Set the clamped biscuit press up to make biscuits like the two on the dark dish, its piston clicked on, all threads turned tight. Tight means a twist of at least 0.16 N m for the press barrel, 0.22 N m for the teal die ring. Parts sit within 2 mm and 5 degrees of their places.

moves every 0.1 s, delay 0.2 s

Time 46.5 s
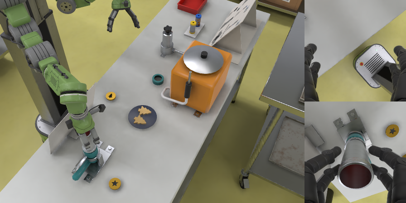C553 R438750400500600500570500428046t519469646i518531646m482531646r482469647e396709461 L462763570507587452407488464126t518574647i518426647m482426647r482574647e389744598

R499499501500447500500e500500500
R499500501500447500500
R499499502500447500500e500499500
R499499502500448500500e500498501
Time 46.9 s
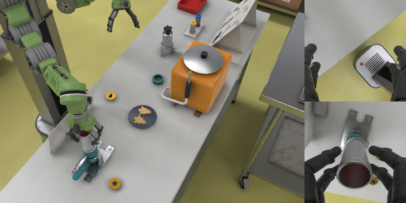C553 R438750400500600500600500499046t519469646i518531646m482531646r482469647e396710461 L462763570507587452407488464126t518574647i518426647m482426647r482574647e389743598

R499499501500448500500e500499500
R499500501500447500500e501500500
R500499501499447500500
R499499501499447500500e501500501 Le501501500
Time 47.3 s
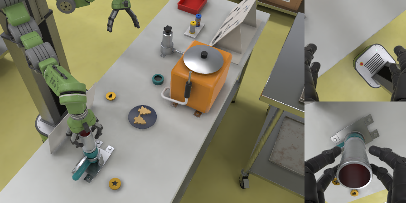C553 R437751400500600501572499570046t519469646i518531646m482531646r482469647e395709461 L462763570507587452407488464126t518574647i518426647m482426647r482574647e389743598

R499499502500447500500
R499498502500447500500e500497500 Le501501500
R499499501499447500500
R499499501499447500500
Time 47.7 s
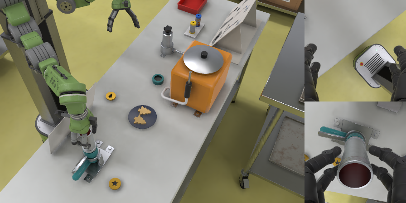C553 R437751400500600501501499600046t519469646i518531646m482531646r482469647e395709461 L462763570507587452407488464126t518574647i518426647m482426647r482574647e389744598

R499499502500447500500
R499499501500447500500
R499499501500447500500
R499499501499448500500
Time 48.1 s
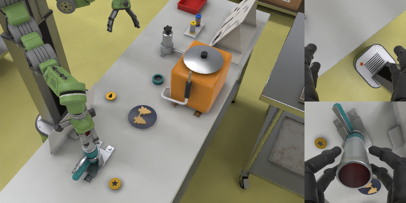C553 R437751400500600500430500571046t519469646i518531646m482531646r482469647e396712460 L462763570507587452407488464126t518574647i518426647m482426647r482574647e389744598

R499499501499448500500
R500499502500459500500
R500498502500480500500
R499499501500495500500
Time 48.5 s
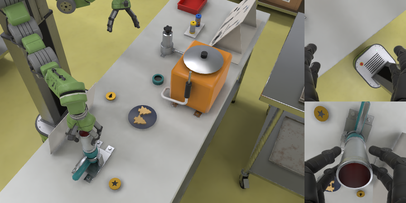C553 R437751400500600500400500503046t519469646i518531646m482531646r482469647e396715459 L462763570507587452407488464126t518574647i518426647m482426647r482574647e389744598

R499499501
hold
Rt500505500i500495500m500495500r500505500
Rt500510500i500489500m500490500
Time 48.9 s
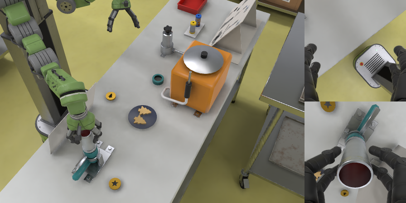C553 R437751400500600500400500493046t519469646i518531646m482531646r482469647e396715459 L462763570507587452407488464126t518574647i518426647m482426647r482574647e389744598

Rt500505500m500494500r500505500
Rt500505500i500496500m500495500r500505500
Rt500499500i500501500m500500501r500505500
Rt500503499i500495499m500496499r500504499
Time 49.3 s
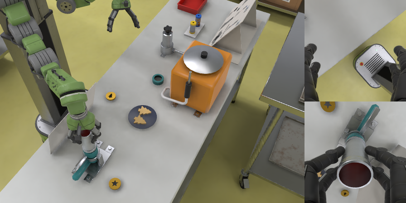C553 R437751400500600500400500493033t519475647i518524647m482524647r482475647e396715459 L462763570507587452407488464126t518574647i518426647m482426647r482574647e389744598

Rt500508498i500488497m500490497r500508497
Rt500509497i500486496m500487496r500510496
R499499501500512500500
R500499501500534500500
R500499501500550500500m500490497
R499499501500555500500t499508497i500487496m500489496r500510497
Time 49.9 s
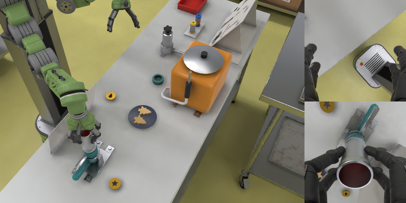C553 R437751400500600500400500507030t519477646i518523646m482522646r482477646e396714460 L462763570507587452407488464126t518574647i518426647m482426647r482574647e389744598

R499499501500556500500t499510497i500485495m500487495r500511496
R499499501500556500500t500511497i500484495m500486495r500513496
R499498501500556500500t500512497m500485495r500514496
R499498501500556500500i500484495
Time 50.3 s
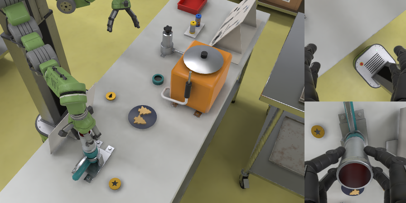C553 R437751400500600500436500577030t518477646i518522646m482522646r482478646e395710461 L462763570507587452407488464126t518574647i518426647m482426647r482574647e389744598

R499499501500556500500
R499499502500556500500
R499499502500556500500
R499499502500556500500
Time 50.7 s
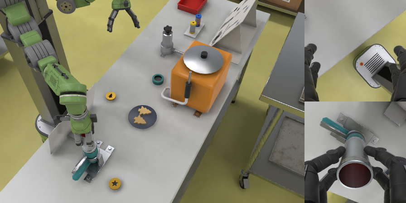C553 R438751400500600500514500599029t519477646i518522646m482522646r482478646e395705462 L462763570507587452407488464126t518574647i518426647m482426647r482574647e389744598

R499499502500556500500
R499499502500555500500
R498499502500555500500e500498500
R498499502500556499500
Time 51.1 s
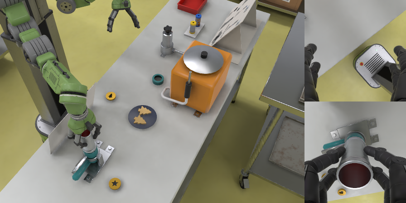C553 R438751399500600500583500556029t519477646i518522646m482522646r482478646e394700463 L462763570507587452407488464126t518574647i518426647m482426647r482574647e389744598

R499499502500556499500e500500500
R499499502500556500500e501501500
R499499503500556500500e501501500
R499499503500556500500e500501500
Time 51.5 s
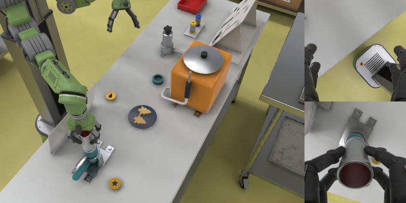C553 R437751399500600500597500477029t519477646i518522646m482522646r482478646e394700463 L462763570507587452407488464126t518574647i518426647m482426647r482574647e389744598

R499499502500556500500e501502500
R499499502500556500500e501501500
R500499502500556500500e500501500
R500499502500556500500
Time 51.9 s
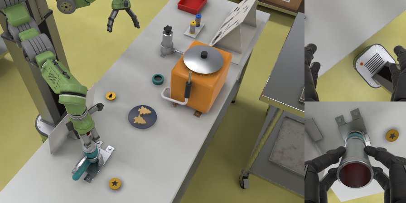C553 R437751399500600500549500413029t519477646i518522646m482522646r482478646e394700463 L462763570507587452407488464126t518574647i518426647m482426647r482574647e389744598

R500499502499556500500e500499501
R500499502499556500500e500503501 Le500498500
R500499502500556500500e500502500
R500499502500556499500e500501500
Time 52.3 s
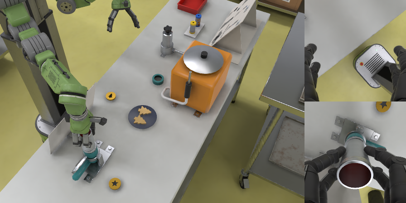C553 R437751400500600500469500405029t519477646i518522646m482522646r482478646e394700463 L462763570507587452407488464126t518574647i518426647m482426647r482574647e389744598

R500499502500556500500
R500499502500556500500e500497500
R500499502500545500500e501501500
R499498501500527500500i500483494r500513496
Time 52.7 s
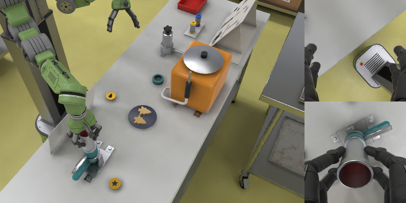C553 R437751400500600501409500459029t519477646i518522646m482522646r482478646e394699463 L462763570507587452407488464126t518574647i518426647m482426647r482574647e389744598

R499498501500512500500
R499498502499504500500t500509497i500485495m500487496r500510497
Rt500508497i500488496m500490497r500508498
hold
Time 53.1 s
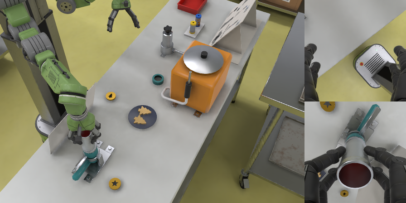C553 R437751400500600500400500494029t519477646i518522646m482522646r482478646e394699463 L462763570507587452407488464126t518574647i518426647m482426647r482574647e389744598

R500499501
hold
hold
Rt500504499i500494499m500495499r500504499
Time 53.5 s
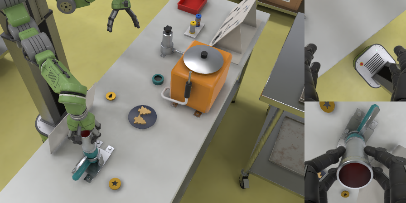C553 R437751400500600500400500494030t519477646i518522646m482522646r482477646e394699463 L462763570507587452407488464126t518574647i518426647m482426647r482574647e389744598

Rt500501500i500499500m500499500r500501500
Rt500499500i500501500m500501500r500499500
Rt500498500i500501500m500501500r500498500
Rt500498500i500502500m500502500r500498500
Rt500497500i500502500m500502500r500497500
Rt500495500i500507500m500507500r500494500
Ri500506500
Rt499497500i500504500
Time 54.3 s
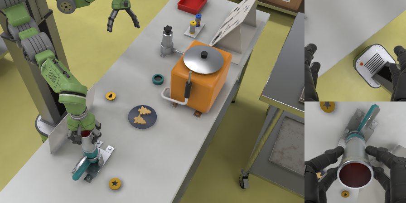C553 R437751400500600500400500494037t519473647i518526647m482525647r482474647e394699463 L462763570507587452407488464126t518574647i518426647m482426647r482574647e389744598

hold
R499498502500488500500
R499499501500468500500
R499499501500453500500e502510497 Le501499500
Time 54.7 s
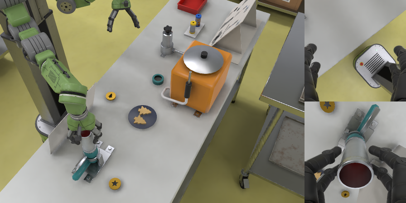C553 R437751400500600500400500492046t518469647i518531647m482531647r482470647e394699463 L462763570507587452407488464126t518574647i518426647m482426647r482574647e389744598

R499499501500448500500
R499499501500447500500
R499499501500447500500
R500499502500447500500e503511497 Le501499500
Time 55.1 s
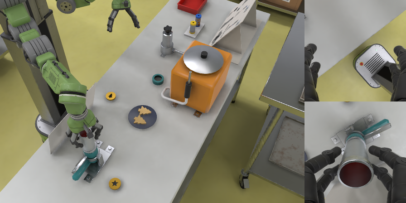C553 R437751400500600500428500431046t518469647i518531647m482531647r482469647e394703462 L462763570507587452407488464126t518574647i518426647m482426647r482574647e389744598

R500499502500447500500
R499499501500447500500
R499499501500447500500
R499499501500447500500
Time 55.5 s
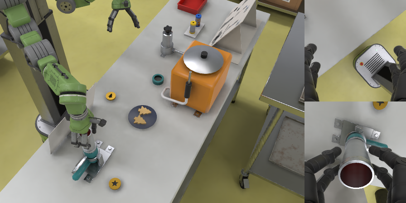C553 R437751400500600500498500400046t518469647i518531647m482531647r482469647e395708461 L462763570507587452407488464126t518574647i518426647m482426647r482574647e389743598

R500499501499447500500
R500499501499448500500e501501499
R499499501500447501500
R499499501500447501500e501498499
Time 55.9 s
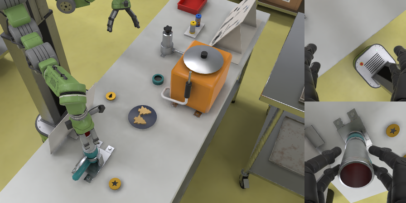C553 R437751400500600500569500428046t518469647i518531647m482531647r482469647e395710461 L462763570507587452407488464126t518574647i518426647m482426647r482574647e389743598

R499500502500447500500
R499499502500447500500e500501500
R499499501500447500500e500499500
R500499501500447500500
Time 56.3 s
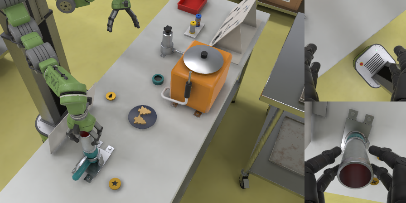C553 R437751400500600500600500498046t518469647i518531647m482531647r482469647e395710461 L462763570507587452407488464126t518574647i518426647m482426647r482574647e389743598

R500499501500447500500e501500499
R500499501500447500500
R499499501500447500500e500499500 Le500501500
R499499502500447500500e500499501
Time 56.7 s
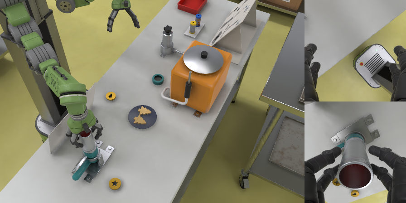C553 R437751400500600500572500570046t518469647i518531647m482531647r482469647e396710461 L462763570507587452407488464126t518574647i518426647m482426647r482574647e389742598

R499498502499447500500e500497501 Le501501500
R499499502499447500500
R499499501500447500500e501501500 Le501501500
R500499501500447500500e501498499 Le501502500
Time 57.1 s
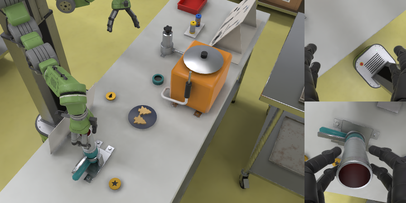C553 R437751400500600500501500600046t518469647i518531647m482531647r482469647e395710461 L462763570507587452407488464126t518574647i518426647m482426647r482574647e389743598

R500499501500448500500
R499499501500447500500e501502500
R499499501499447500500
R499499501499447500500
